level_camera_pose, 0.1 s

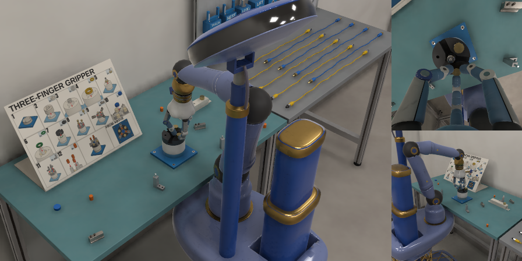R -47 1059 1377, -8 99 7, 99 9 -15, 15, tips 0 -16 146, 14 7 146, -14 7 147. Base. Camera 1170, 1 61 80, 100 -1 0
R488765594492599507599509485015t500500500i500500500m500500500 B500500500

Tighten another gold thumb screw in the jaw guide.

R488764594493599507596505528018t500498500i501500500
